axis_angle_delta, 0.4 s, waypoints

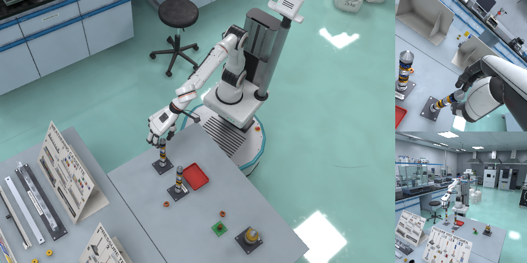R 686 3 261, -1 -1 -100, 95 -32 -1, 40, tips 21 36 176, 33 97 178, 9 97 178, -14 57 91, -31 56 83. Base. Camera 1403 614 1805, -47 -28 -84, -61 79 8

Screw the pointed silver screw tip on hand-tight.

position: 0.0 -0.2 0.1; rotation: 0.04 -0.02 1.00 24.7; gripper: 4.0; thumb: 0.0 0.0 0.0; index: 0.0 0.0 0.0; middle: 0.0 0.0 0.0; ring: 0.0 0.0 0.3; little: 0.1 0.0 0.1
base: 0.0 0.0 0.0
